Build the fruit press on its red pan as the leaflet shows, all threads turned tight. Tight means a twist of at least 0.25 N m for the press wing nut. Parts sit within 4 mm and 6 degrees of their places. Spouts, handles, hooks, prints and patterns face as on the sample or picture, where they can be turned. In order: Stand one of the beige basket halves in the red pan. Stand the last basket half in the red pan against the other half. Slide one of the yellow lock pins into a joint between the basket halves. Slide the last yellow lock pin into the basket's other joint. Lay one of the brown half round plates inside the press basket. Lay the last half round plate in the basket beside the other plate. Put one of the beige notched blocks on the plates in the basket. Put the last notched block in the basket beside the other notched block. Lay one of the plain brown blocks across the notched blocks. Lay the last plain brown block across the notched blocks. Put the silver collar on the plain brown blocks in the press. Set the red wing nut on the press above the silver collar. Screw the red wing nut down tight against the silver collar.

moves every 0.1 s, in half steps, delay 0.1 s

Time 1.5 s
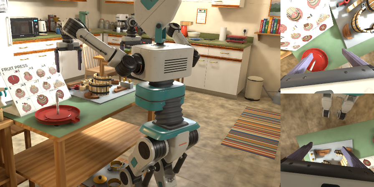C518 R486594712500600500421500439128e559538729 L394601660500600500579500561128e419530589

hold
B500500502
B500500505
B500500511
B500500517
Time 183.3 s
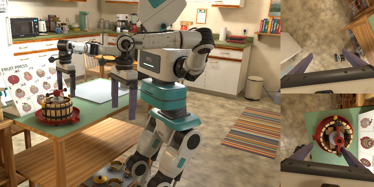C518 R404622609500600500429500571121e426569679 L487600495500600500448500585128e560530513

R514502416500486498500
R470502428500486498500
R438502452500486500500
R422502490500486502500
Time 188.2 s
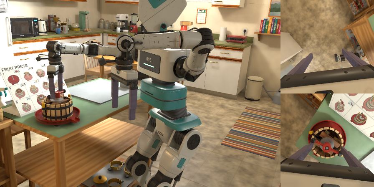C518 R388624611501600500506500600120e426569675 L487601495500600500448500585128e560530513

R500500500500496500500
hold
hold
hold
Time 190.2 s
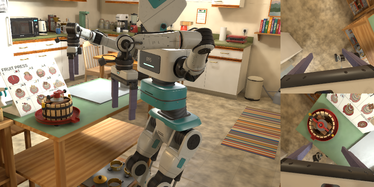C518 R411601625500600499495501600128e430553695 L487601495500600500448500585128e560531513

hold
hold
hold
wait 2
R488504492
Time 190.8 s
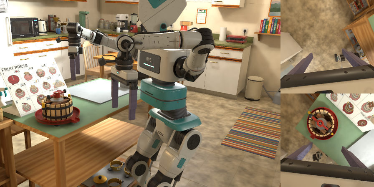C518 R412601626501600500496500600128e430553696 L487601495500600500448500585128e560531513

R472506484500500500492
R452512472502500502500
R436518462
R424522454
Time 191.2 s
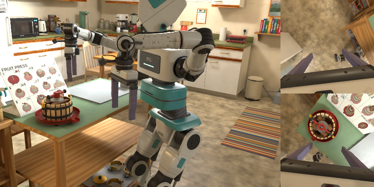C518 R406602622501600500495500600128e429554691 L487601495500600500448500585128e560530513

R422530454
R438550462
R456570474
R476570488
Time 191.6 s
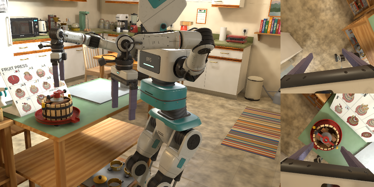C518 R391609613501600501495499600120e428556676 L487601495500600500448500585128e560530513

R492560496
R498542500
R500528500
R500516500498506500500
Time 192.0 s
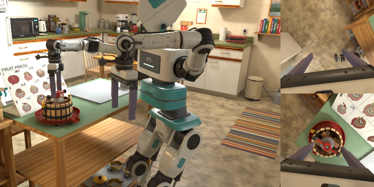C518 R388623611500600501495499600120e427562674 L487601495500600500448500585128e560530513

R500506500500510500500
hold
hold
hold
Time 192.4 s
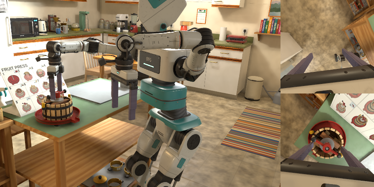C518 R387625611500600500500500600120e427563675 L487601495500600500448500585128e560531513

R500500500500508500500
R500500500500516500500
R500500500500518500500
R500500500500516500500
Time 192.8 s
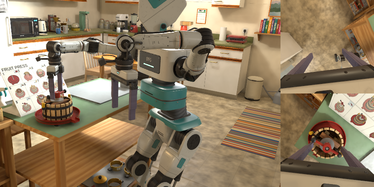C518 R387625611500600501506499600120e427563675 L487601495500600500448500585128e560531513

R500500500500512500500
R498500500500512500500
R498500500500512500500
R500500500500498500500
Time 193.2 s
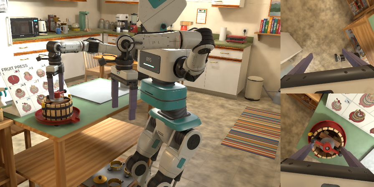C518 R388625611501600500514499599120e427563675 L487601495500600500448500585128e560531513

hold
hold
hold
hold
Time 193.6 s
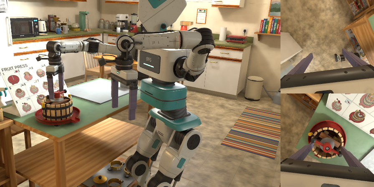C518 R388625611501600500513500599120e427563675 L487601495500600500448500585128e560531513

R500494500500498500500
R500484500500492500500
R500470500500484500500
R502458500500482500508
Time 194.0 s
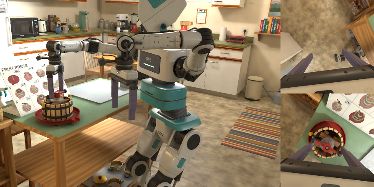C518 R388623611501600500510499599120e427563675 L487601495500600500448500585128e560531513

R506442502500488500500
R514432508
R532440520
R548456530
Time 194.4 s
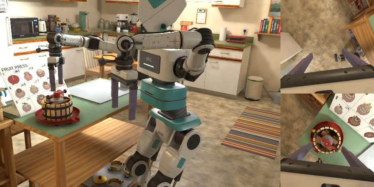C518 R389611612500600500501500600128e428557675 L487601495500600500448500585128e560530513

R560470538
R564480540
R562484536
R556486532
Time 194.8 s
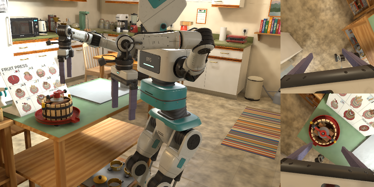C518 R401603619500600500501500600128e428555687 L487601495500600500448500585128e560531513

R542490526
R528494516
R514498506
hold
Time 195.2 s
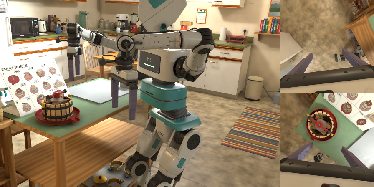C518 R411601625500600500501500600128e429554695 L487601495500600500448500585128e560531513

R500500500
hold
hold
hold
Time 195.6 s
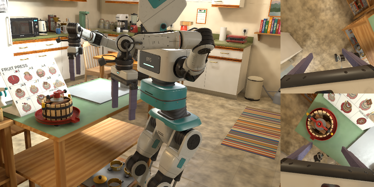C518 R411601625500600500501500600128e429554695 L487601495500600500448500585128e560531513

hold
hold
hold
hold
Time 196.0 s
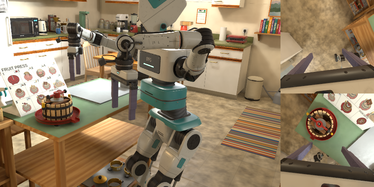C518 R411601625501600501501499600128e429554695 L487601495500600500448500585128e560530513

done
